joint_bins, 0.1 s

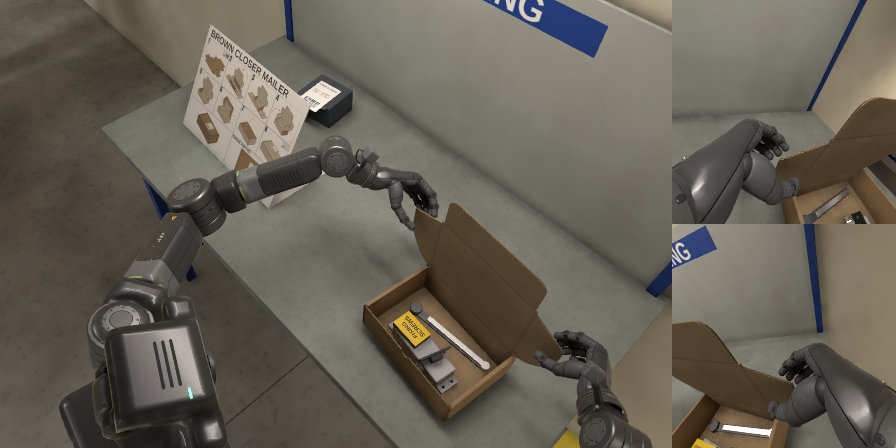R joints 71 43 -48 77 91 -55 39, 636 -175 203, 0 79 -62, 100 0 0, 39, tips 15 20 125, 21 74 126, 4 74 126, -13 75 122, -27 78 109. L joints 76 46 -58 76 99 -50 36, 638 179 202, -1 -79 -61, -100 1 0, 41, tips 15 -19 124, 21 -75 125, 4 -74 125, -12 -76 122, -27 -77 109. Torso joints 276. Base. Camera 87 -283 1107, 35 49 -80, 82 -58 0

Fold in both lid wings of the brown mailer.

128 128 128 128 128 128 128 80 128 130 128 128 126 128 128 126 128 128 126 128 128 126 128 128 128 128 128 128 128 128 91 128 127 128 128 129 128 128 130 128 128 130 128 128 130 128 128 128 128 128
